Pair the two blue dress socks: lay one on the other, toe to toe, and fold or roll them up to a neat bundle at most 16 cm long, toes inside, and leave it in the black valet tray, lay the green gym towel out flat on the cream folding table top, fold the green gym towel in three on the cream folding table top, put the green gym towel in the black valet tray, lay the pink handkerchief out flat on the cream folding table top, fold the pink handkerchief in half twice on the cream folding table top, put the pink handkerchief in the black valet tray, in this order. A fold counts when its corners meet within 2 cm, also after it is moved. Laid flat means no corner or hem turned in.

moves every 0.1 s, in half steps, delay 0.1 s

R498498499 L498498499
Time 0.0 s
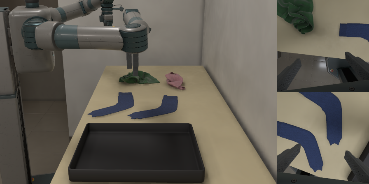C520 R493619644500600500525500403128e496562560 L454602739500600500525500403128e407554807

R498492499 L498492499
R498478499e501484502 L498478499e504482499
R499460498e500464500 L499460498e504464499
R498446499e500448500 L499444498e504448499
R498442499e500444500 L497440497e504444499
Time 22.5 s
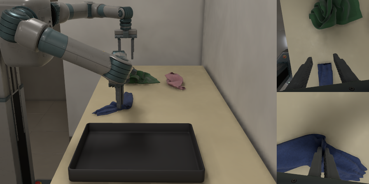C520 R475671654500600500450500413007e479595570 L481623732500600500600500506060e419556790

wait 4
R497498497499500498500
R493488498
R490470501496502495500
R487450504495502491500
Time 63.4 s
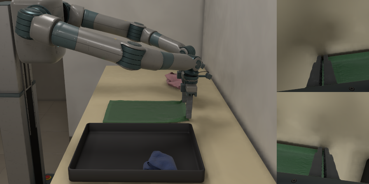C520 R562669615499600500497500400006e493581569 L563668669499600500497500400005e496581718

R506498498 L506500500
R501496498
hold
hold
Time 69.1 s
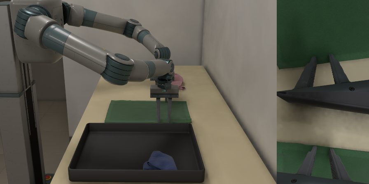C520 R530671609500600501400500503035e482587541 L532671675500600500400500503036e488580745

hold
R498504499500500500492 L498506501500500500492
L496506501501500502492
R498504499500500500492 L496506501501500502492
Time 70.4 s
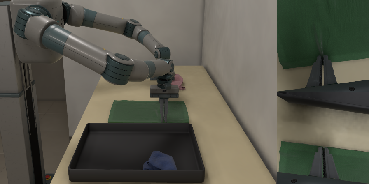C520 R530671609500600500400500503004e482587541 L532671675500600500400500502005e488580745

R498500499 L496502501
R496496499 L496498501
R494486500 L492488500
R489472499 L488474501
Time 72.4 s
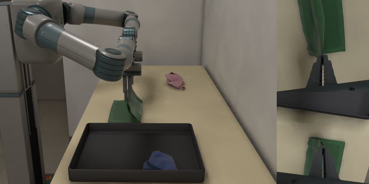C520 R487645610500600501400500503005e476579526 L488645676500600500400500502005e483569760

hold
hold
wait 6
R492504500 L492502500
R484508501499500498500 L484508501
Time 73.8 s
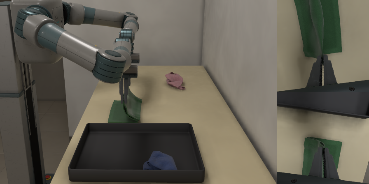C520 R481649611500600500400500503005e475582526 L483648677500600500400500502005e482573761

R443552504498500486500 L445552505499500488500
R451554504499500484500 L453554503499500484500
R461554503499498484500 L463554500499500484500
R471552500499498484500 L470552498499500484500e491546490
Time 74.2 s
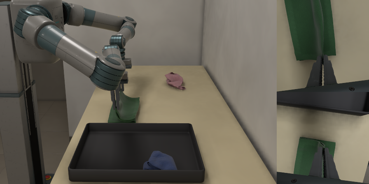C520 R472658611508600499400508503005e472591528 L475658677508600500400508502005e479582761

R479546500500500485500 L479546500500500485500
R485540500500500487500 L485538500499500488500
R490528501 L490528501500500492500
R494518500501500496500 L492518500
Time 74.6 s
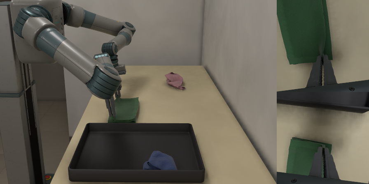C520 R469666611516599499401516502005e469598528 L471665677516599499401516502005e478588760

L496510499
hold
hold
R498500501
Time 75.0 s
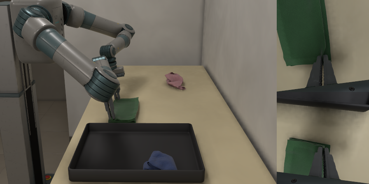C520 R469667611517598500402517502005e468599528 L471667677517599499401517502005e477589759

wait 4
L501500502
hold
hold
hold
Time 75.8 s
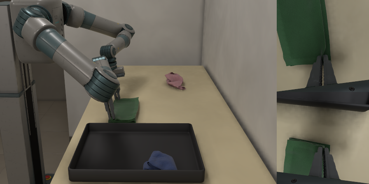C520 R469667611517598500402517502005e468599528 L471667677517599499401517502005e477589760

R500500500499500498535 L498500501499500498535
hold
R496498501500500500500 L496498499
R490494501499500502500 L491494498502500499500
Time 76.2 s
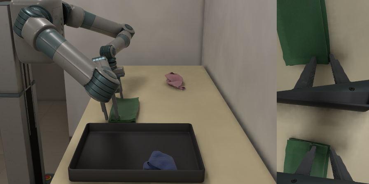C520 R469668611518598499402518502040e469599528 L471668677517598499402517502040e477589760

R484488501499500504500 L483488499501500504500
R477480500500500508500 L477480500502500508500
R475464501500500513500 L475464501501500512500
R479448500501500518500 L479448500501500518500
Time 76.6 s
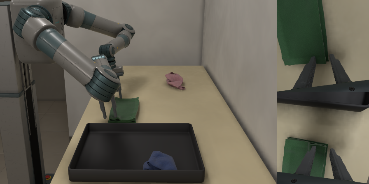C520 R466665611514599499401514502040e469598528 L468665677514599500401514502040e478588759

R494430495500500521500e524442489 L496430499500500521500
R513418488502500520500 L514420498500500521500
R539410476500500515500 L539412497500500515500
R559410468 L557410496501500510500
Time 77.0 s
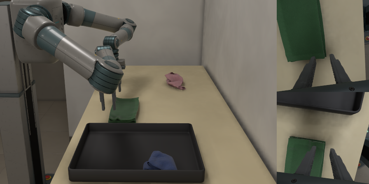C520 R467652610503600500400503502040e473587526 L469652677503600500400503502040e481578760

R569416463499500504500 L567414495
R567426466 L565424496
R552442472 L551442498
R536460481 L535460498
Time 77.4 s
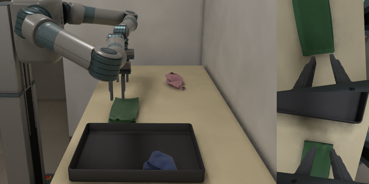C520 R479639604500600500400500502040e473576520 L480639677500600500400500502040e483567761

R518478491 L518478499
hold
hold
L498498501
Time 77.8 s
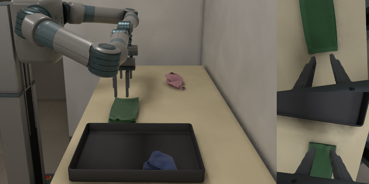C520 R481637603500600500400500502040e472573519 L483637676500600500400500502040e484565761

R498498501
R498500501500498500510 L498500501500498500510
R499504502502490499500 L498504501498490499500
R497512505502478499500 L498512501498476499500
R496526509504456499500 L496526499496454499500
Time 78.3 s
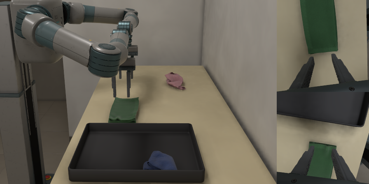C520 R481637603501600500400501497050e472574519 L483637676501600500400501497050e483566761

R494538514506436498500 L495538497494434502500e487536512
R494546516508420498500 L495546497490420503500e480544516
R494548516510412497500 L495550497490414503500e476550519
R494550516509410495500 L493552498491410505500e475554520
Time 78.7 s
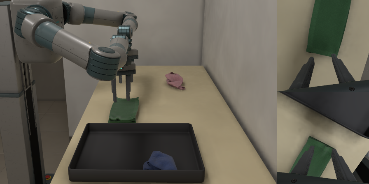C520 R481645605501600504410502457050e471577518 L483645676500600496410498456050e480572764

R495552518508408493500e493514496 L493552498492408507500e472556519
R495552518508408493500e493512498 L495552497490408507500e470554519
R497550518510408491500e493512498 L495552497490410507500
R495550518510410491500e493514498 L495552497490410509500
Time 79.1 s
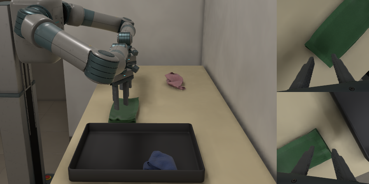C520 R480653608500600509440507421050e470579518 L482653675500600491440493420050e477579766

R494552516509412489500e494516500 L495552497491412511500
R494552514507424490500e496516501 L495550497493424510500
R495550512505440490500 L496550499494440508500
R498548507505464494500 L496548499495464504500
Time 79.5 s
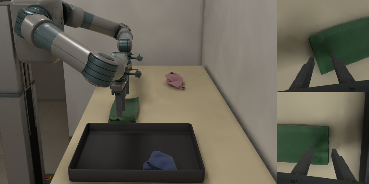C520 R480663611500599515489515402050e469582518 L481663675499599485489485402050e470590769

R497544503 L498544499498482501500
R498536501501494498500 L498536499
R498524501 L499524498
R498512501 L498514501
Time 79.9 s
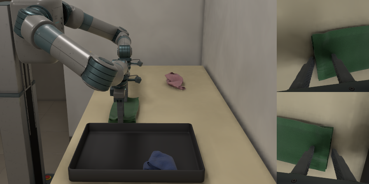C520 R480670611500599516497516401050e468586518 L481670675500599485498485401050e468595769

R498504501
L498502501
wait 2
R498502501
L498502501
hold
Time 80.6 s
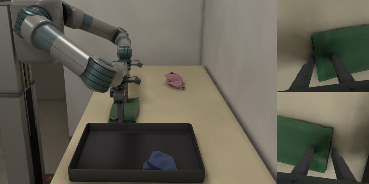C520 R480670611501599516497516401050e467586518 L481670675500599484497484401050e467595769

hold
R499502504500500500492 L499502496500500500492
R498502509 L497502490
R499502511498500501492 L499500488500500500492
R498500513 L498500486
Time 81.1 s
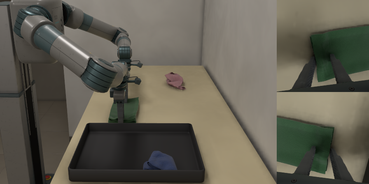C520 R480670612501599516497516401042e468587519 L481670674500599484498484401042e468596768

R500500513498500501492 L499500488502500499492
R498500515 L498500486
R500502513500500500492 L498500486502500501492
R498502513 L498500486
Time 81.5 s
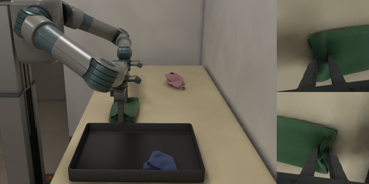C520 R480670615501599516497516401020e470587522 L481670672501599484498484401020e469596766

R498502509500500500492 L497502490500500500492
R498502507
R499502502498500501493 L498504499500500500493
R499504502
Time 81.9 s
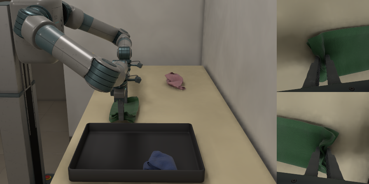C520 R480670616501599516497516401015e470587522 L481670670501599484498484401014e470597765

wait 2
R498504501500500500494 L498504499500500500494
hold
L498502501
hold
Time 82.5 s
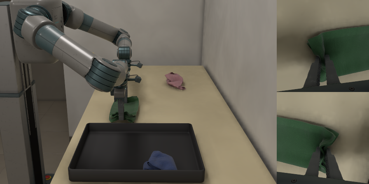C520 R480670616501599516497516401014e470587523 L481670670501599484498484401013e470597765

R498500499 L498500501
R498496499 L498496501
R498486501 L498486501
R498472501500500500492 L498472499
R499452498 L498450499
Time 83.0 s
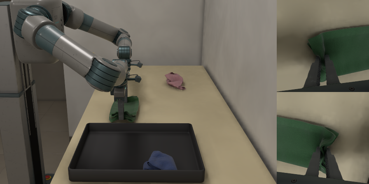C520 R480668616501599516497516401013e471587523 L481668670500599484498484401012e470596765

R499432498 L498430499
R499412496 L497410497e525450499
R498396492 L498398492e531442493
R498384486 L498384486e538436487
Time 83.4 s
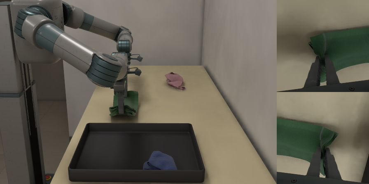C520 R480659616501599516497516401011e472582521 L481659670500599484498484401012e472592765

R499376482 L497378482e540436480
R498380480 L498378480e541432476
R498390480 L496390480
R497416484 L496414485
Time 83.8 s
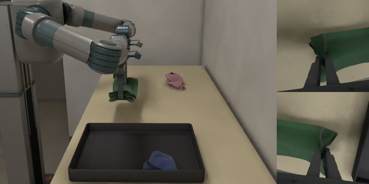C520 R480637613501599516497516401011e473566517 L481636667501599484498484401012e481577761

R497442490 L497442490
R496468495 L499468496
hold
L498496501500498500500
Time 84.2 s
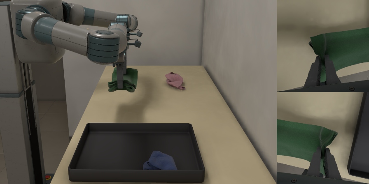C520 R480627611501599516497516401011e472561516 L481627665500599484498484401012e483573759

hold
hold
L498498501500500500500
hold
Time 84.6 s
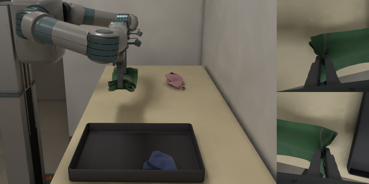C520 R480627611501599516497516401011e472561516 L481627665500599484498484401012e483573759

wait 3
B500500496
B500500486
B500500472
R498498499500498500500 B500500457
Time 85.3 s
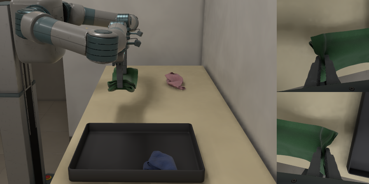C520 R479627609501599516495516401011e467561512 L482627663500599484496484401012e487573755

Re503490503 B500500444
B499500434
B499500427
L496498501 B499500424
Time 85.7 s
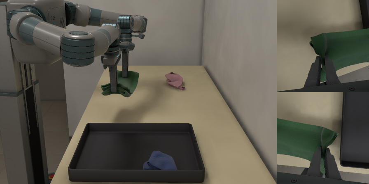C520 R471627592503599516480516403011e442560498 L483627645497599484480484403012e505573733

L496498501500500500492 B500500423
B500500426
B500500433
B499499443
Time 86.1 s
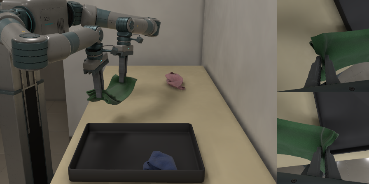C520 R457627572507599515460517410011e409560487 L480627621494599485460484410011e520573704

B499499454
R499498502 B500500468
B500501484
hold
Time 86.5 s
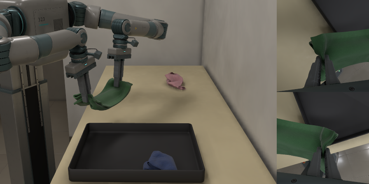C520 R448627563509599514450517415010e395560484 L476627609492599486450484415011e525573690

hold
hold
hold
hold
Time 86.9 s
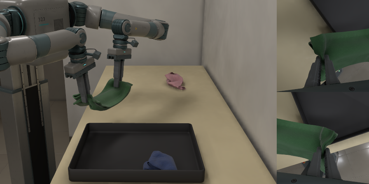C520 R448627563508599514449516415010e394560484 L476627609492599486450484415011e525573689

hold
hold
R504500491500498500500 L498500492500498500500
R508500479500494500500 L497500482500494500500
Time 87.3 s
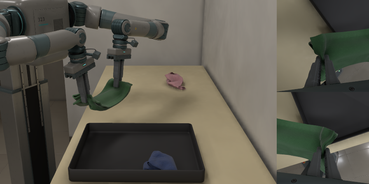C520 R448627563508599514449516415010e393560484 L476627609492599486450484415011e525573689

R518502453500486500500 L495502460500486500500
R527504430498480501500 L493504440500480500500
R539506403498474501500 L491508419500474500500
R544508387498470501500 L489510405499470498500
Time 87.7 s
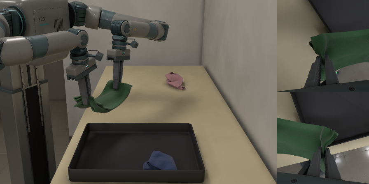C520 R452628555507599515457516411010e388560483 L476627601493599486457484411011e525575680

R548508380498468499500 L489510399499468498500
R548508378498466499500 L488508395499466498500
R548508378498466499500e493494498 L489508397498466501500
R548508380499466498500 L489508399498464501500
